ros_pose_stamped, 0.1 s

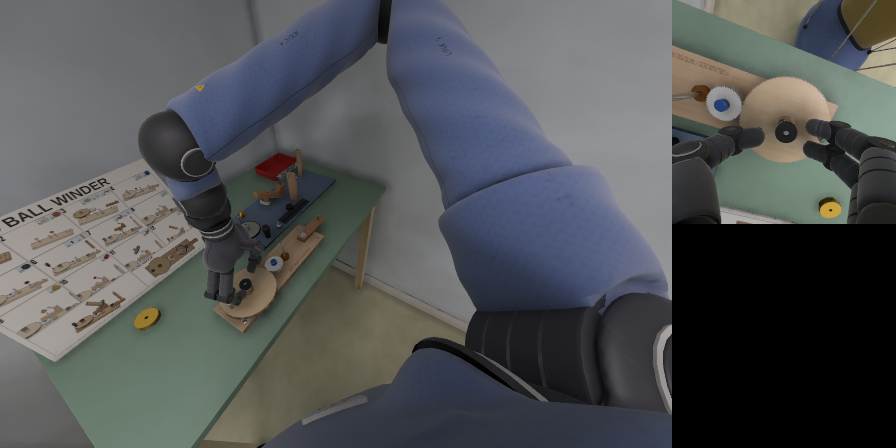R 499 29 80, -2 1 -100, -74 67 2, 47, tips 0 -35 161, 15 35 165, -15 35 165. Base. Camera 129 -40 577, 63 -32 -70, -45 -89 0
pose: {position: {x: 0.4988, y: 0.0289, z: 0.0799}, orientation: {x: 0.407, y: -0.914, z: -0.008, w: 0.005}}
gripper: {position: 0.0474}
thumb: {thumb_x: 0.0000, thumb_y: -0.0347, thumb_z: 0.1613}
index: {index_x: 0.0152, index_y: 0.0350, index_z: 0.1652}
middle: {middle_x: -0.0152, middle_y: 0.0353, middle_z: 0.1653}
base: {forward: 0.0000, left: 0.0000, turn_left: 0.000}

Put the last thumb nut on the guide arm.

pose: {position: {x: 0.5145, y: 0.0193, z: 0.0998}, orientation: {x: 0.390, y: -0.921, z: -0.008, w: 0.005}}
gripper: {position: 0.0702}
thumb: {thumb_x: 0.0000, thumb_y: -0.0482, thumb_z: 0.1765}
index: {index_x: 0.0152, index_y: 0.0446, index_z: 0.1773}
middle: {middle_x: -0.0152, middle_y: 0.0452, middle_z: 0.1775}
